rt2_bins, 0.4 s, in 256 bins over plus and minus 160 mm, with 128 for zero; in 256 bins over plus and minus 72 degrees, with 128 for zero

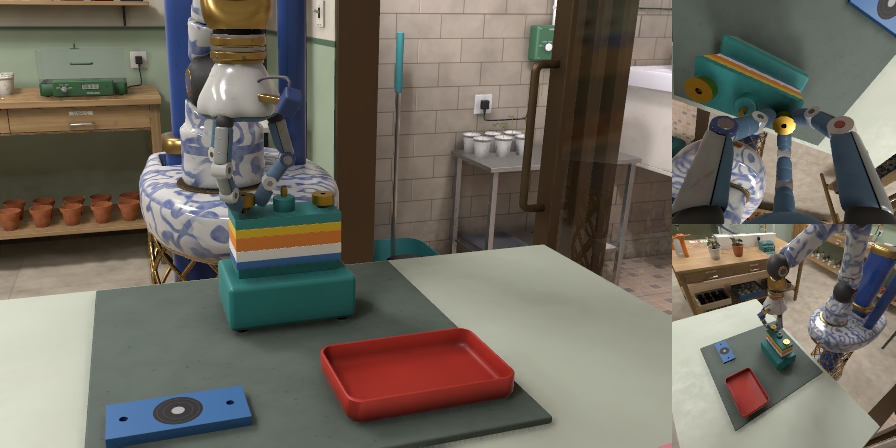R 453 -34 159, 0 0 -100, -10 -100 0, 21, tips 0 -19 146, 16 9 146, -15 9 146. Base. Camera 1204 -159 365, -91 29 -30, 30 95 1

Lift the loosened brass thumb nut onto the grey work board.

0 129 128 130 128 127 218 244 128 128 128 128 128 128 128 128 128 128 128 128
